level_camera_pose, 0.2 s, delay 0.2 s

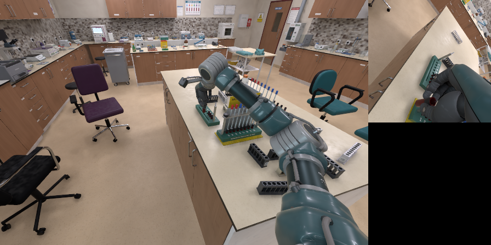R 88 327 591, 20 98 5, -26 0 96, 6, tips 16 38 124, 21 59 123, 4 59 121, -12 68 122, -28 71 109. Base. Head -29 35. Camera 655, 0 58 81, 100 0 0
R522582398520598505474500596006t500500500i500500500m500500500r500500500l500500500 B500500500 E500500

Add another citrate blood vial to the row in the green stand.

R522582398520598505474500596000t500510497i499494498m501496499r500501500 B528501491 E501499
